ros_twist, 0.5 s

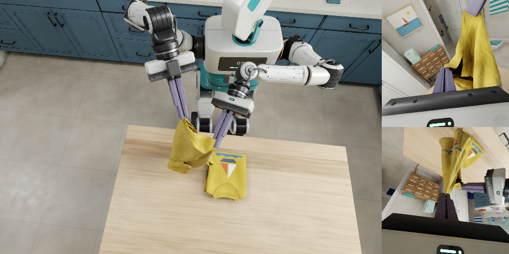R 512 -243 519, 65 23 -72, -36 93 -3, 2. L 564 -140 405, 86 -39 -33, -49 -82 -30, 2. Base. Camera 831 -217 1155, -40 0 -92, -1 100 0

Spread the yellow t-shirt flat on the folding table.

right_twist: {linear: {x: 0.000, y: 0.005, z: -0.004}, angular: {x: 0.00, y: 0.00, z: 0.00}}
right_gripper: {position: 0.000}
left_twist: {linear: {x: 0.000, y: 0.037, z: 0.115}, angular: {x: 0.46, y: -0.11, z: -0.27}}
left_gripper: {position: 0.000}
cmd_vel: {linear: {x: 0.000, y: 0.000}, angular: {z: 0.000}}
